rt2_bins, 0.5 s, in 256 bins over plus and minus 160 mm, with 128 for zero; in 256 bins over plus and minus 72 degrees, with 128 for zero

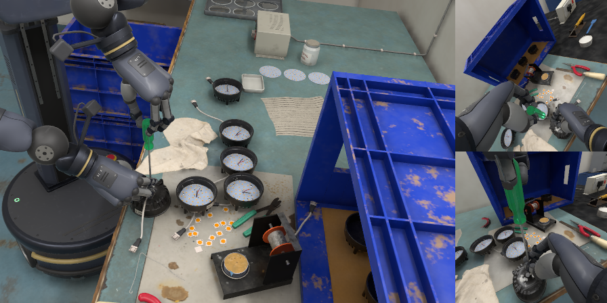R 604 -37 81, -8 70 -71, 99 11 0, 0, tips 15 40 124, 24 50 126, 6 51 125, -10 43 56, -22 42 51. L 613 -43 251, -4 2 -100, -93 -37 3, 11, tips 14 -34 124, 23 -59 125, 6 -61 125, -10 -43 56, -22 -42 50. Camera 1139 -360 743, -52 53 -67, 65 75 9

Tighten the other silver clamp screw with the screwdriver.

0 128 128 127 128 128 128 255 128 128 128 128 128 128 128 128 128 128 128 128 128 128 128 128 128 128 128 128 121 255 129 127 127 128 129 127 128 128 128 128 128 128 128 128 128
